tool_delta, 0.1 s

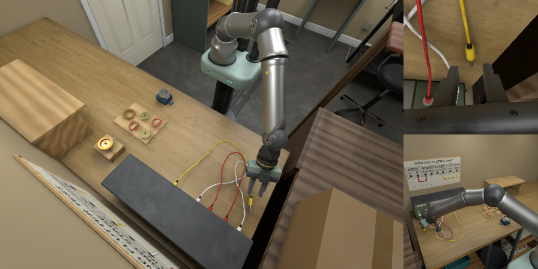R 244 681 163, -11 82 -56, 98 0 -20, 30. Base. Camera 742, 6 86 51, 100 -6 0

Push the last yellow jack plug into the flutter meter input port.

R500500501500500500500 B500500500
